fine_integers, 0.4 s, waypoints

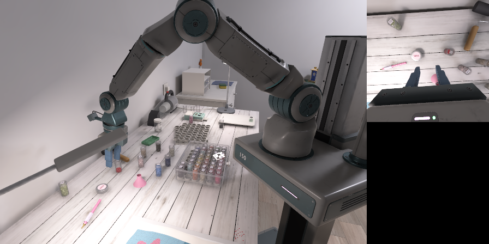R 581 -263 859, 12 -10 -99, -63 -78 1, 40. Base. Camera 612 454 1276, -36 -85 -37, -92 39 0
58110,-26265,85890,28997,-10245,2232,4017,0,0,0

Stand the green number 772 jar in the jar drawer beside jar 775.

74712,-27787,84072,28665,-10144,3524,4017,-3,0,-2
